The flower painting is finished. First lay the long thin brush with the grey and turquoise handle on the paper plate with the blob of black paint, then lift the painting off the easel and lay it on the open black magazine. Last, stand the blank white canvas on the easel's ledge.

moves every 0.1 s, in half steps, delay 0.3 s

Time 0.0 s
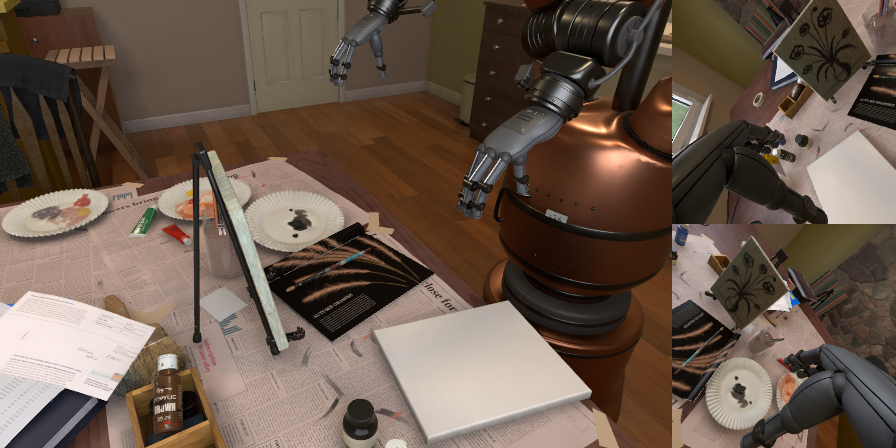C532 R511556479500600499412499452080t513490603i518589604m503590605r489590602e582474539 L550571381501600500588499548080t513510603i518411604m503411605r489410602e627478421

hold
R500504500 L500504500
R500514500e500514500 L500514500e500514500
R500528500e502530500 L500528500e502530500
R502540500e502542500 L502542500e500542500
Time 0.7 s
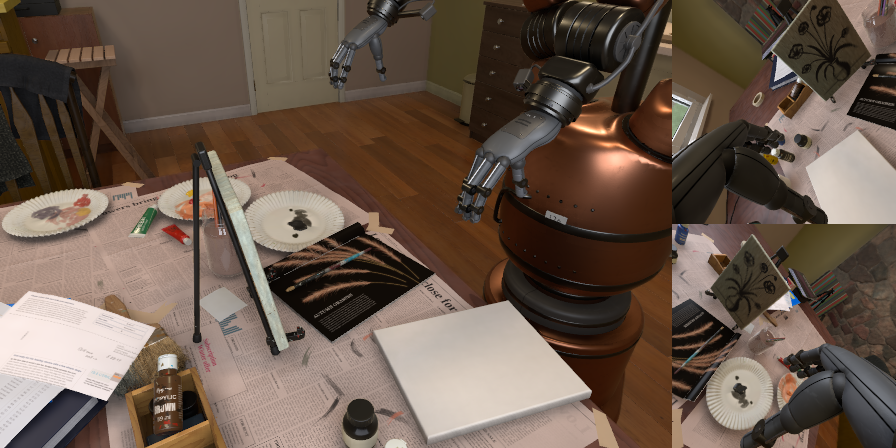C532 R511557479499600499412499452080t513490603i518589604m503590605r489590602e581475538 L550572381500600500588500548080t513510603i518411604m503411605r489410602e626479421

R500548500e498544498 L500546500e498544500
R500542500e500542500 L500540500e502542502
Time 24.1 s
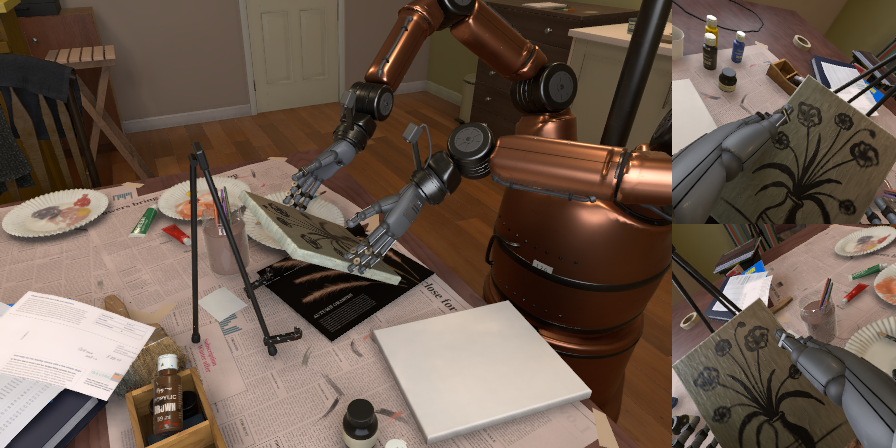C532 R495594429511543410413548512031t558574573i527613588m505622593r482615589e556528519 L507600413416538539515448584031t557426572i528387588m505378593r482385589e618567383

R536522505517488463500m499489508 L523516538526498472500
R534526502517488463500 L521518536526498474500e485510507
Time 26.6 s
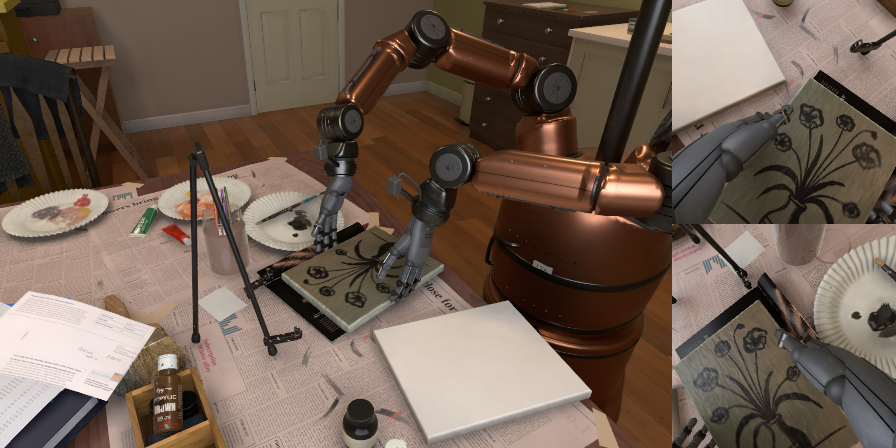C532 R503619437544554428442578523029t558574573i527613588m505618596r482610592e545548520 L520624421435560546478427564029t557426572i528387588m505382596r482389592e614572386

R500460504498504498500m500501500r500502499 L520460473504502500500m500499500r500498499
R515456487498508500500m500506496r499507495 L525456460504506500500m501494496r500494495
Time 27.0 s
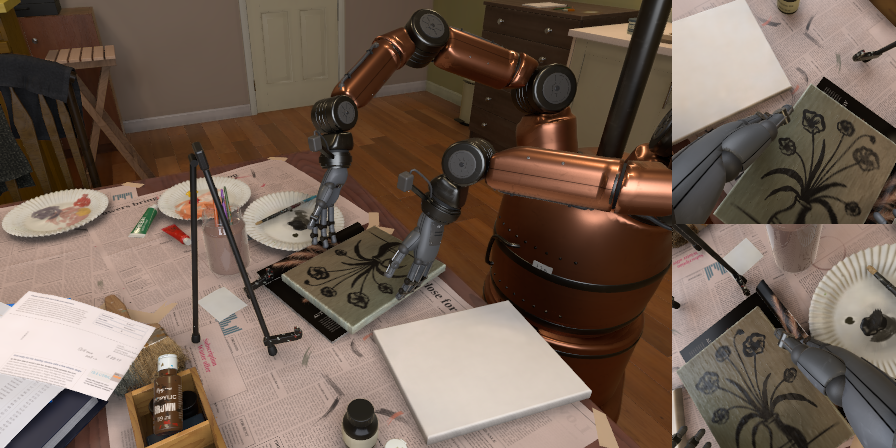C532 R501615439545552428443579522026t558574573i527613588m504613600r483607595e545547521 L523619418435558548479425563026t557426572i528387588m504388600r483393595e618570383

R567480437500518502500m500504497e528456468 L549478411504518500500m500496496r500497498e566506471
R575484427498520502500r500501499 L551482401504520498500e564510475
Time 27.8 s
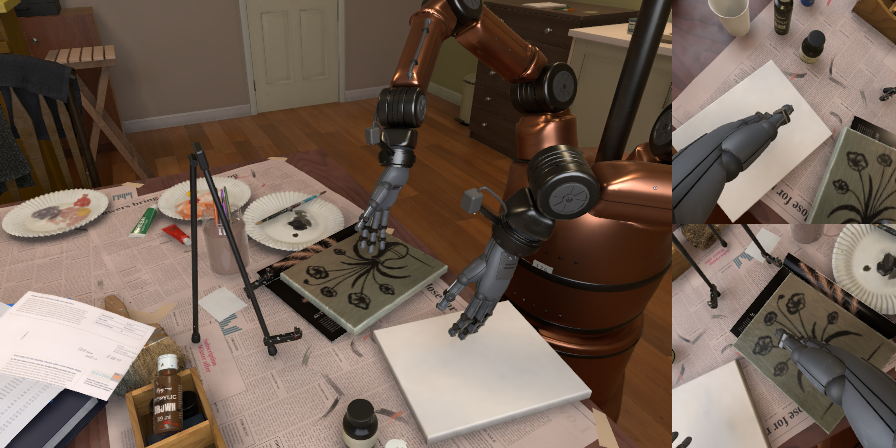C532 R526605414525551418449579533031t558574573i527613588m505622593r482614589e557530508 L541608384449555566493421561031t557426572i528387588m505378593r482385589e640570373

R563502440500518502500e553492438 L542502421504518498500
R548518453498514500500 L532518442502514498500
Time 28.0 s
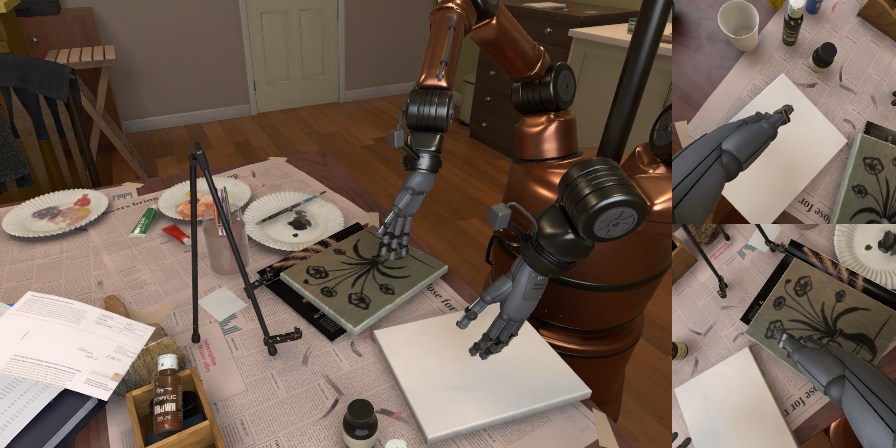C532 R534604406519550416452579537031t558574573i527613588m505622593r482614589e563526501 L547607373454553571497419559031t557426572i528387588m505378593r482385589e643570372

R530532470498508500500 L521532463500508500500
R515542487500504500500e521512463 L509540481500504500500
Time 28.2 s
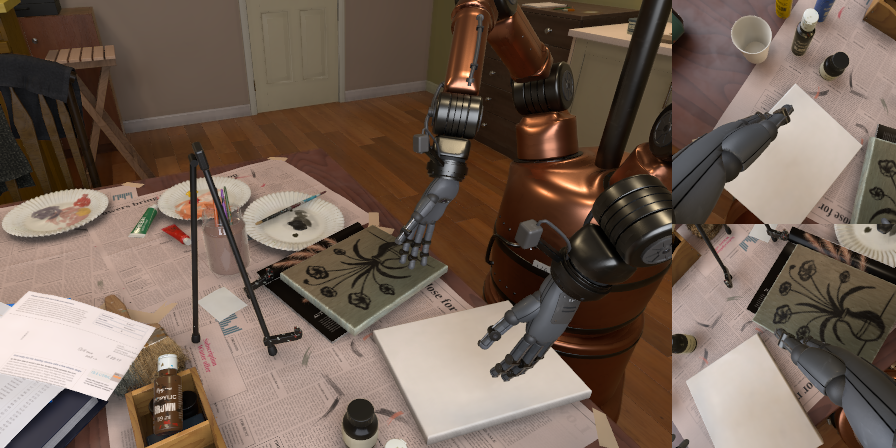C532 R541603399513551415453579540031t558574573i527613588m505622593r482614589e569524493 L552606364459552575502418558031t557426572i528387588m505378593r482385589e645571372

R506540496e516510471 L505540492
R502530500e507510482 L500530500
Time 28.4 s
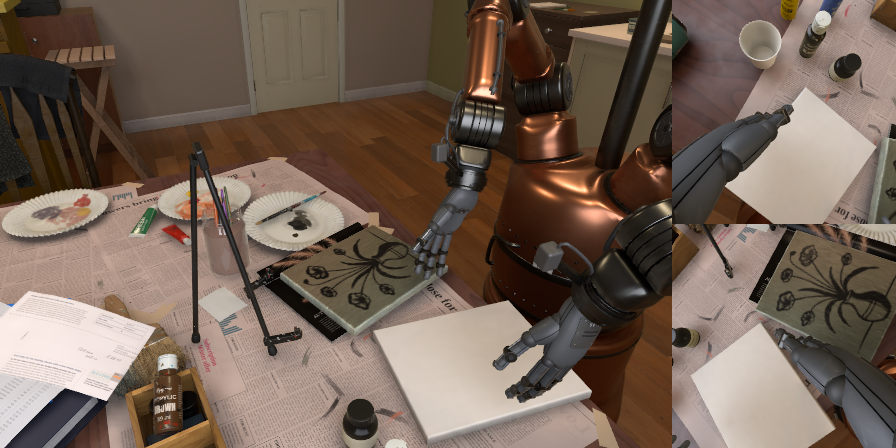C532 R545606394509550414456580541031t558574573i527613588m505622593r482614589e574524488 L555608358462552577504418557031t557426572i528387588m505378593r482385589e643572372

R500518500e501506492 L500518502
Re498504496
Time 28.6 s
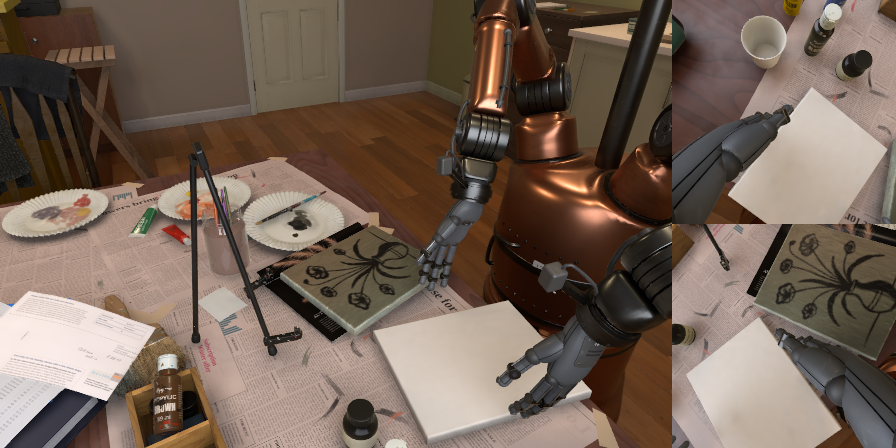C532 R546611393508550414456579542031t558574573i527613588m505622593r482614589e576526484 L556613357463551578505418556031t557426572i528387588m505378593r482385589e643575372

L500500500
R500500502 L500500500
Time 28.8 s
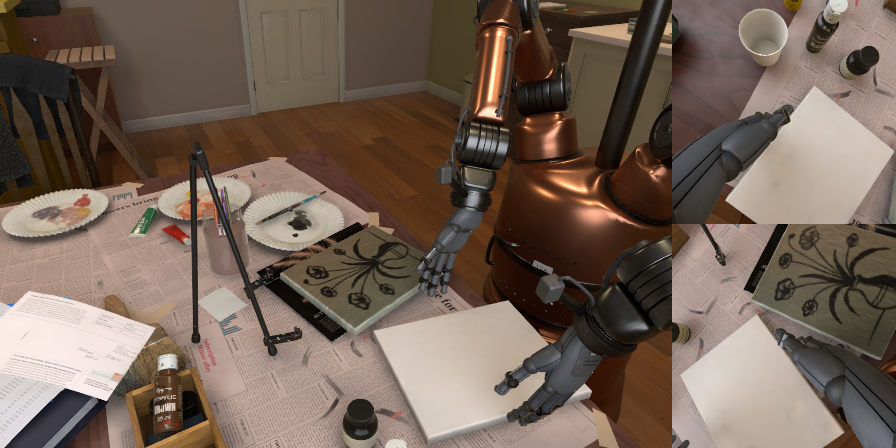C532 R547613393508550414456580542031t558574573i527613588m505622593r482614589e577527481 L556616357463551578505418557031t557426572i528387588m505378593r482385589e643576372

hold
hold
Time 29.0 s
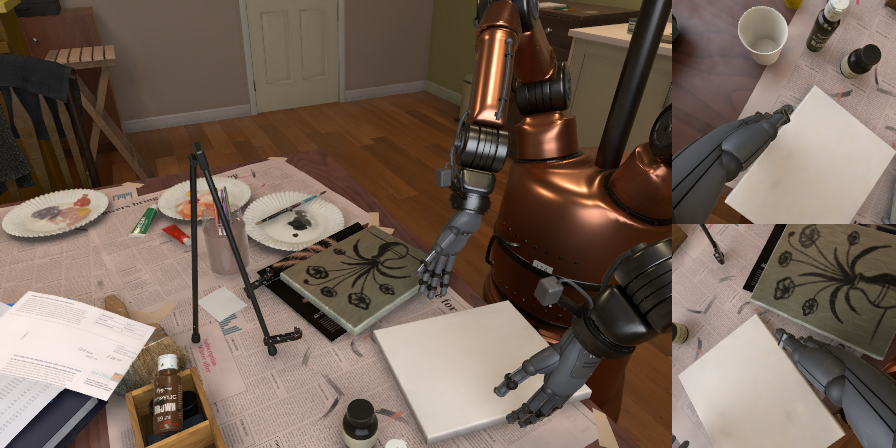C532 R546614393508550414456579542031t558574573i527613588m505622593r482614589e577527481 L556617357463551578505418557031t557426572i528387588m505378593r482385589e644577372

hold
hold
R500496500
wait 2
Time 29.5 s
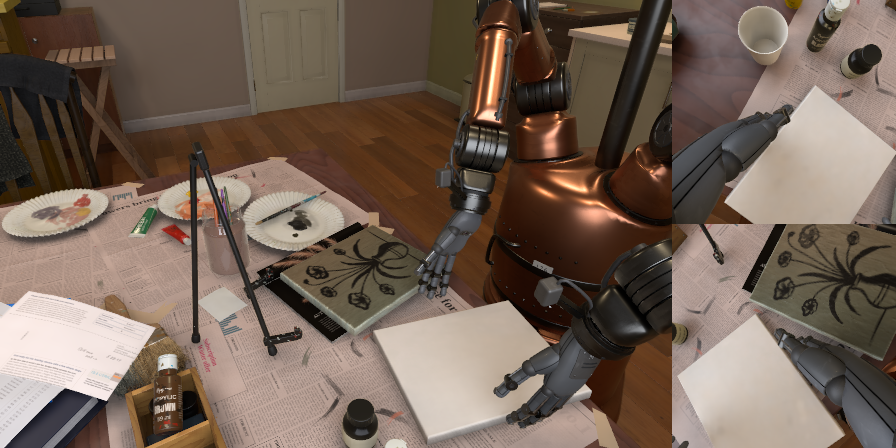C532 R546614393508550414456579542031t558574573i527613588m505622593r482614589e577527481 L556617357463551578504418557031t557426572i528387588m505378593r482385589e644577372

hold
R502508500 L500506500
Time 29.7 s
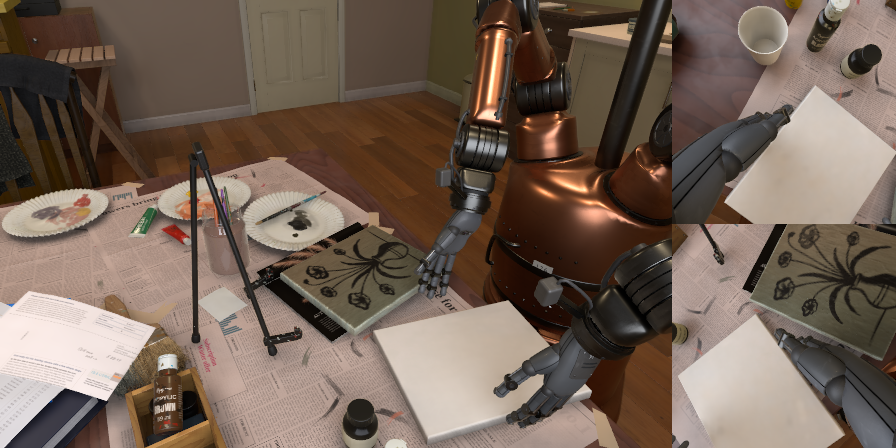C532 R546614393508550414456579542031t558574573i527613588m505622593r482614589e577527481 L556617357463551578504418557031t557426572i528387588m505378593r482385589e644577372

R504516500 L500514500
R504526498 L498524500
R504532494 L496528500
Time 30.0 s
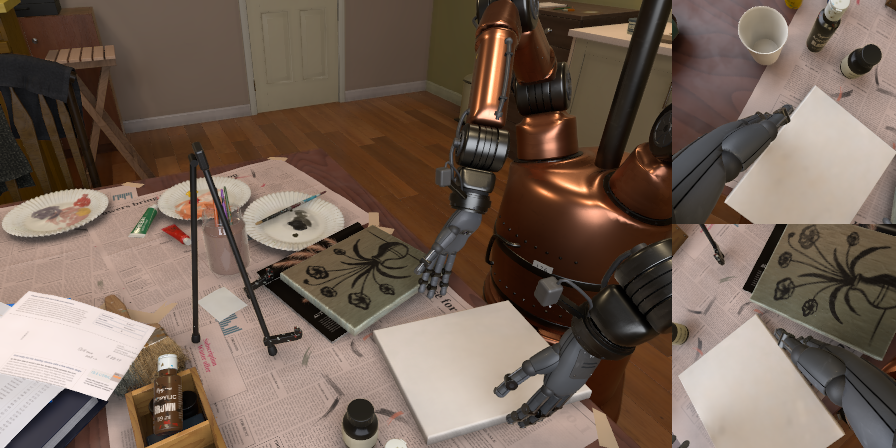C532 R546614393508550414456579542031t558574573i527613588m505622593r482614589e577527481 L556617357463551578504418557031t557426572i528387588m505378593r482385589e644577372

R507526488 L496524506
R507516486 L495514512
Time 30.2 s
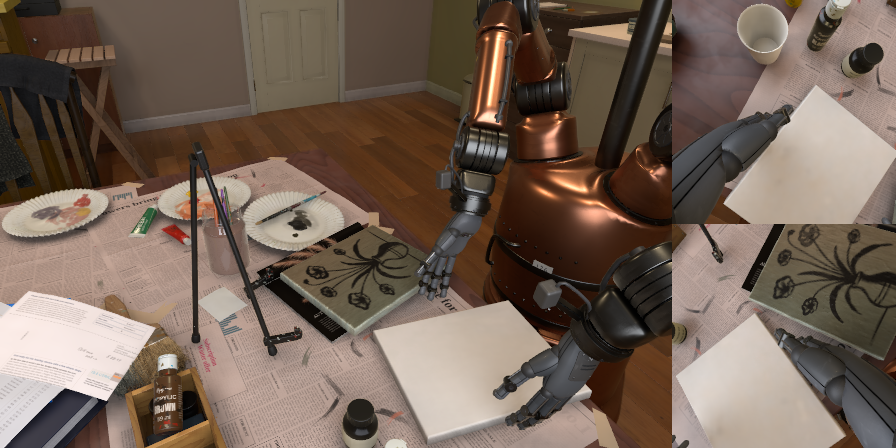C532 R547615393508550414456579542031t558574573i527613588m505622593r482614589e577528480 L556618357463551578504418557031t557426572i528387588m505378593r482385589e644578372

R507506482 L495504518e504512500
R508500478 L492500524
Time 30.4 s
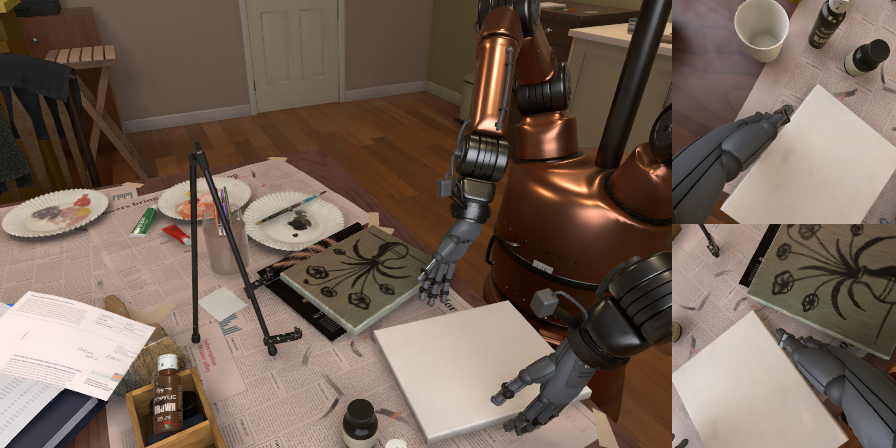C532 R547619392508550414456579542031t558574573i527613588m505622593r482614589e577530478 L556621357463551578504418557031t557426572i528387588m505378593r482385589e643579372

R510498475 L492498525
R508498476 L492498524
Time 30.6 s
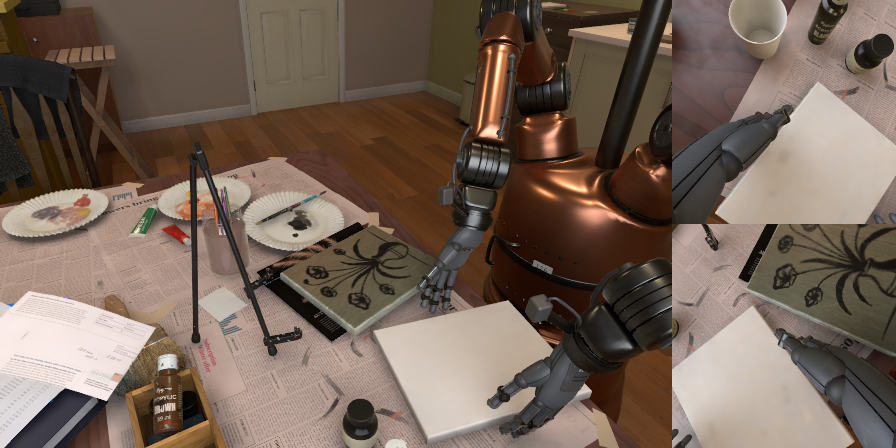C532 R548621391508550414456579542031t558574573i527613588m505622593r482614589e577531476 L555623358463551578505418557031t557426572i528387588m505378593r482385589e643580372

R507498480 L495496520
R507498484r500498502 L495498518m500503503r500503502
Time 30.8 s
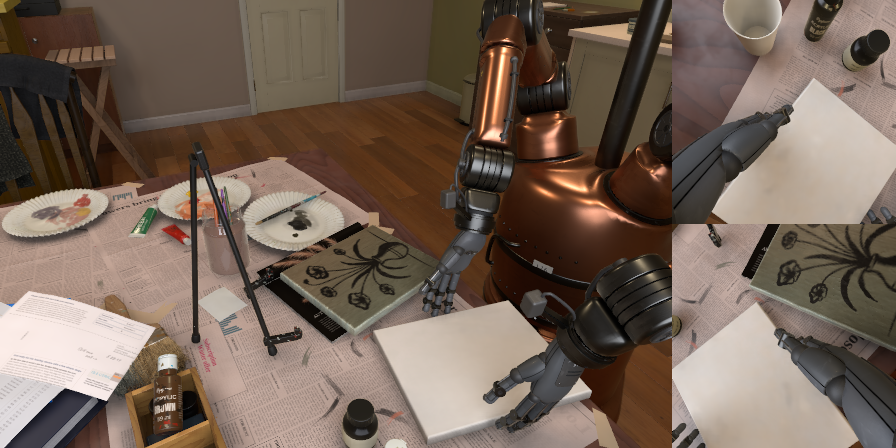C532 R548621388508550414456579542031t558574573i527613588m505622593r482614589e578532475 L554623360463551578505418557031t557426572i528387588m505378593r482385589e644581372

R505496488m500496503r500496504 L495500514r500505504
Rm500494505r500495505 Lm500506506r500507505
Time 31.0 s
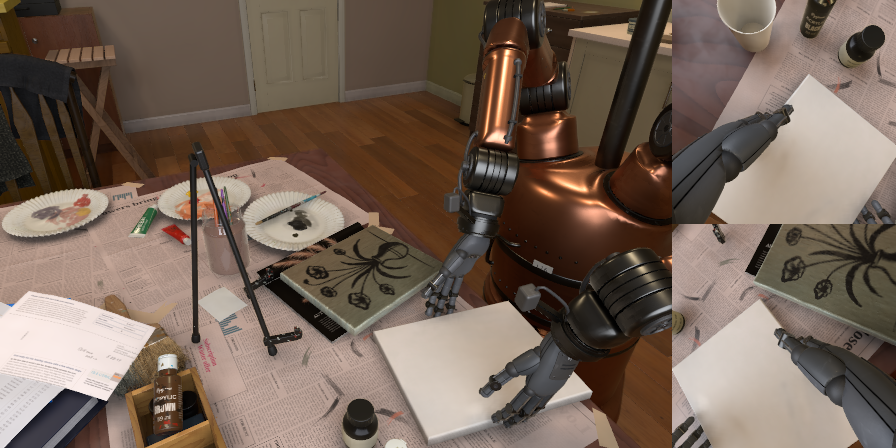C532 R549621386508551414456579542032t558574573i527613588m505624591r482616587e578533473 L554623362463552577504418557032t557426572i528387588m505376591r482383587e644581372

R503498492496500500500r500494506 Lm500507506r500507506
Rm500493506r500493506 Lm500508507r500508507
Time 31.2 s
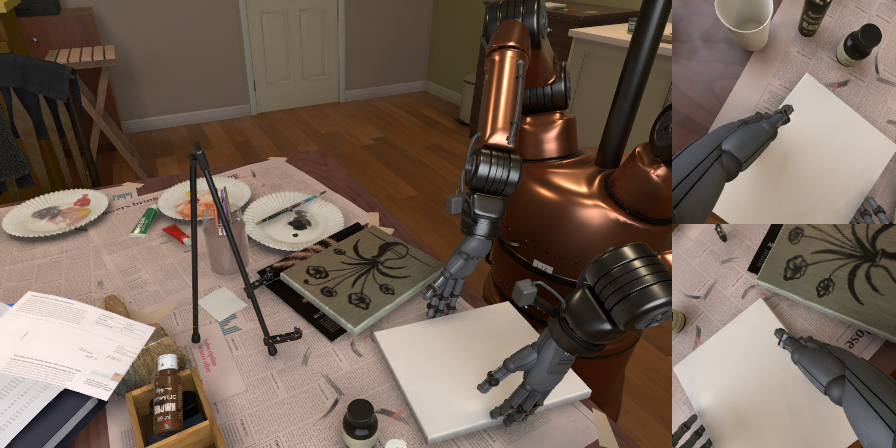C532 R549621385508551415456579543033t558574573i527613588m505625590r482618586e579534473 L554623363463553577504418558033t557426572i528387588m505374589r482381585e644581372

Rm500492507r500492507 Lm500508507r500508507
R505496492 L497496510m500508507r500508507
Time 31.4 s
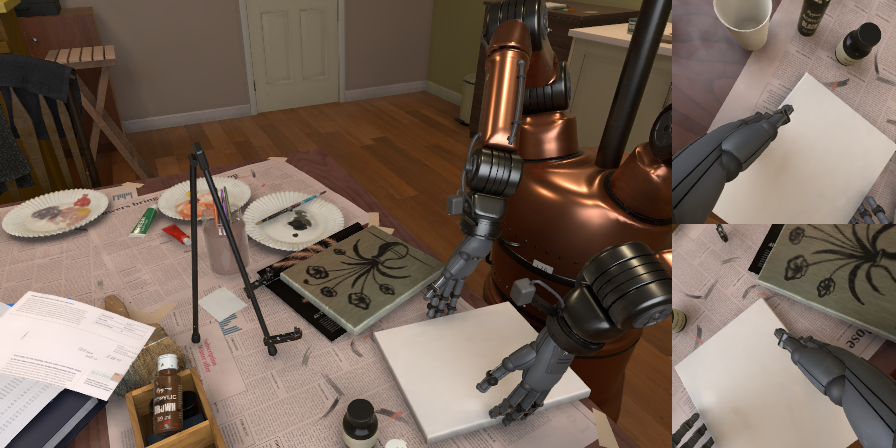C532 R549621385508552415456579543033t558574573i527613588m504626589r482618585e579534472 L554623364463553577504419558033t557426572i528387588m505374589r482381585e644581372

R509490491m501492507r501492507 L497490514m500508507r500508507
R511480487m501492507r501492507 L499484520m500508507r500508507
